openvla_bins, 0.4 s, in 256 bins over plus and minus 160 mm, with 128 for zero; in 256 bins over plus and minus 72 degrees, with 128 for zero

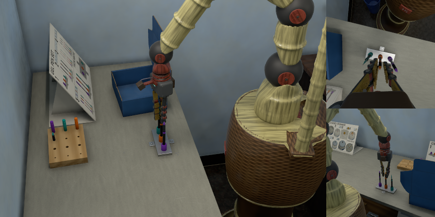R -6 30 1686, 0 79 61, 44 55 -71, 17. Base. Camera 1193, 0 -79 -61

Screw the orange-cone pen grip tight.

129 127 128 128 59 75 33 128 128 128
